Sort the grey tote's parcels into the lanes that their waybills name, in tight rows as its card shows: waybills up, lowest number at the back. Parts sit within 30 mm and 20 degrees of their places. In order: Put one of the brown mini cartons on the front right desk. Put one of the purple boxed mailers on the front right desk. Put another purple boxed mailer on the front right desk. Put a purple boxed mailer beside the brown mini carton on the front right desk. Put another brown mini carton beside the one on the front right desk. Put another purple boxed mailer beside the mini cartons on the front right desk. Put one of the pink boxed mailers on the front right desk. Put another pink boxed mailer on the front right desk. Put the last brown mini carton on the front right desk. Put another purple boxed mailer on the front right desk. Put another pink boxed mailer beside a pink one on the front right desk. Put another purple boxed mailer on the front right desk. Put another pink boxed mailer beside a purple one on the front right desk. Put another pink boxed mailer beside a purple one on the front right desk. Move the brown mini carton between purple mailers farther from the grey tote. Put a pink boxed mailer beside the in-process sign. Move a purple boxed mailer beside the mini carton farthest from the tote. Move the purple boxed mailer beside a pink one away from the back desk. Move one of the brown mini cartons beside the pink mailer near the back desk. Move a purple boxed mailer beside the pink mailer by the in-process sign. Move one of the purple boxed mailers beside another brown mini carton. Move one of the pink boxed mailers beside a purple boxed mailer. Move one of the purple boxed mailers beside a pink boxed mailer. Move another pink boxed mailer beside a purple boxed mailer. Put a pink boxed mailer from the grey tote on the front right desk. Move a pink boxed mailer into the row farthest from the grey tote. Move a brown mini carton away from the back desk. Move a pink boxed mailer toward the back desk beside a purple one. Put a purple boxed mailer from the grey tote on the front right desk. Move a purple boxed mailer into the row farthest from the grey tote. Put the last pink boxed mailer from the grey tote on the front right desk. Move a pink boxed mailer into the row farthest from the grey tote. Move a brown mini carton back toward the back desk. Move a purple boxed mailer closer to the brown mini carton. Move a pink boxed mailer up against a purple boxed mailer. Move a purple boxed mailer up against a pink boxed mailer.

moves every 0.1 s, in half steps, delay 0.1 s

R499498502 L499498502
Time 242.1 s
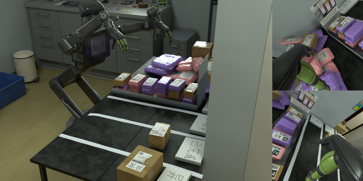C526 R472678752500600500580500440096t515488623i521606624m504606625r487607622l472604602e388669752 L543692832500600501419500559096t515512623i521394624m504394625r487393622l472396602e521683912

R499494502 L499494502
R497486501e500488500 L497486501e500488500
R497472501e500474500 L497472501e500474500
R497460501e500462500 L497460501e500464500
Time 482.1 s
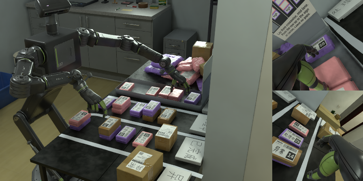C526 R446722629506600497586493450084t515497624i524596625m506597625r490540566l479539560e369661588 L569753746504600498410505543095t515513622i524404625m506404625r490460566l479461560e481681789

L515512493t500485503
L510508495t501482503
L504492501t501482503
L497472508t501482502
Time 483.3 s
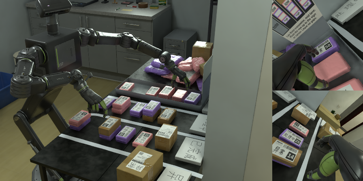C526 R447722629506600496586493450084t515497624i524596625m506597625r490540566l479539560e369661588 L568745750506600497410507543083t515502624i524404625m506404625r490460566l479461560e479677796

L483522469t500497500i500504500l501500500
L484536467t500491501i500506501m500505500r500500499l500500499e507512479
L488546475t500502500i500501500m500501500r500500501l500500501e506516477
L494544485e503520478
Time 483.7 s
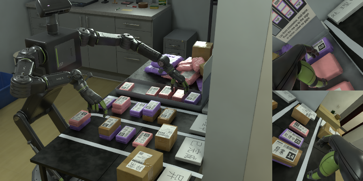C526 R447722629506600496586493450084t515497624i524596625m506597625r490540566l479539560e369661588 L566753744506600497410507543071t515495625i524409626m506408625r490460565l479461559e480679792

L497538497t500504499r500500501e502520482
L497520501
hold
L496498499
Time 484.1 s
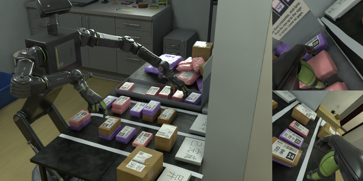C526 R447722629506600496586493450084t515497624i524596625m506597625r490540566l479539560e369662588 L565758743506600497410507543076t515499624i524408626m506407625r490460566l478461560e480682790

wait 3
Rt500494500i500504501m500507500 Lt500495500i500503500m500505500
hold
Lt500495500i500503500m500505500
Ri500503499 Lt500495500i500503500m500500499
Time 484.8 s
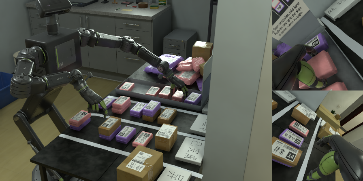C526 R447722629506600496586493450095t515491624i524600626m506603625r490540566l479539560e369662588 L565758743506600497410507543069t515495624i524410626m506411626r490460566l478461560e480682790

Lt499500500i500504500
Lt500499500i500499500m500501500
Lt501487500i499504500m500507500r500500498l501500498
Lt502473498i499511500m500513499r500500497l501500497
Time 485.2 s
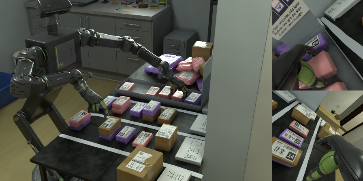C526 R447722629506600496586493450096t515491624i524603625m506603625r490540566l479539560e369662588 L565758743506600497410507543068t515494624i524411626m506411625r490460566l479461560e480682790

Lt502464494i499517499m500517497r500500497
Lr500500497l501500497
Lt502466494i499518499m499519497r500500497
Lr500500497l500500498
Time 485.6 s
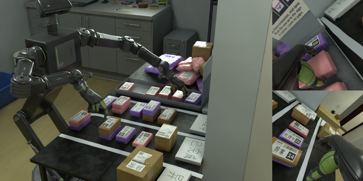C526 R447722629506600496586493450096t515491624i524603625m506603625r490540566l479539560e369662588 L565758743506600497410507543065t515492625i524412626m506412625r490460562l479461556e480682790

L498480499r500500497l500500498
L498452499
R499496502504502499500 L490426492495498502500r500499497l500499498
R502494505515504499500 L475414481490496509500
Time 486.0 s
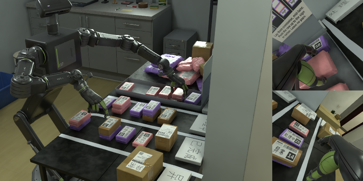C526 R447722629506600498586494450096t515491624i524603625m506603625r490540566l479539560e369662588 L565750742505600496410507543065t515492625i524412626m506412625r490460559l479460554e480678794

R506492506524506498500 L459420465485492518500
R509490510530510498500 L447434452481490523500r500499498l500499498
R513488511535512497500 L439448445478488526500
R513488511535510495500 L439454445476488528500e499484508
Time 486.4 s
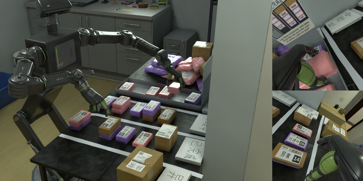C526 R450720633508597522582506443096t515491624i524603625m506603625r490540566l479539560e366662587 L552735731489597480406496534065t515492625i524412626m506412625r490459556l478459551e478673799

R513488513535510495500 L439454445475488529500r499499499l500499499e497486508
R513490513535512497500 L438456447476488528500e497490508
R511492512537512498500 L436460446476488528500e497490508
R511490512537510496500 L439460445476490528500
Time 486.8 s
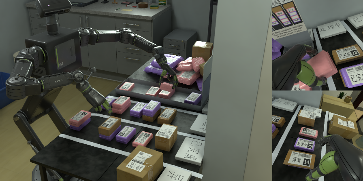C526 R453718636513588546577520440096t515491624i524603625m506603625r490540566l479539560e363663587 L539726719472588461406482528065t515492625i524412626m506412625r490458556l478458551e478670801

R511490512535510495500 L438460447478490528500
R513490513535510497500 L436462446478488528500
R513492513535512497500 L438466447476488528500
R513492513535512497500 L438472447476488528500
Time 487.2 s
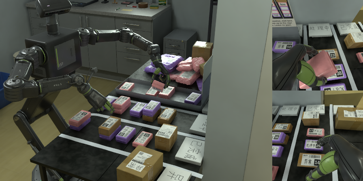C526 R456716640518575564574533441096t515491624i524603625m506603625r490540566l479539560e361666587 L527719708461575447408469524065t515492625i524412626m506412625r490458556l478458551e477670802

R513494513535510497500 L436474446476488528500
R510494514535510497500e496508501 L436478446476490528500
R510494514537512496500 L436480446478490528500
R512496515537512496500 L437482444478488528500
